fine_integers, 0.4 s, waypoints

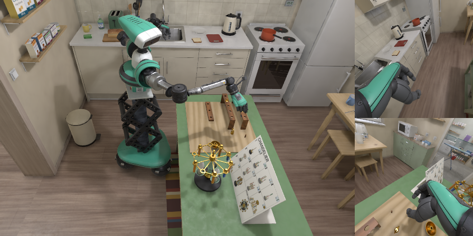R 579 -580 290, 35 1 -94, 9 -100 2, 18, tips 15 24 125, 15 70 126, 6 44 74, -10 40 66, -21 39 59. L 327 404 380, 13 -22 -97, -87 -50 0, 16, tips 15 -25 124, 15 -69 126, 6 -43 74, -10 -40 66, -22 -39 59. Base. Camera -218 -1558 1278, 24 69 -68, 95 -29 4
57930,-57987,29017,30799,1517,5606,1829,1505,2362,12462,1513,7031,12572,631,4351,7420,-982,4024,6614,-2098,3879,5936,32686,40442,37985,25910,-14946,3434,1589,1547,-2515,12420,1537,-6898,12565,584,-4309,7436,-1003,-4008,6606,-2165,-3936,5932,0,0,0

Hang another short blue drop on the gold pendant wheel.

67192,-45608,23040,30979,6988,5478,1811,1499,2382,12459,1467,6922,12561,636,4372,7386,-985,4029,6632,-2133,3952,5896,32708,40459,37975,25905,-14943,3435,1616,1520,-2452,12421,1471,-6886,12524,572,-4324,7463,-1007,-4000,6606,-2147,-3955,5938,1,-5,-1
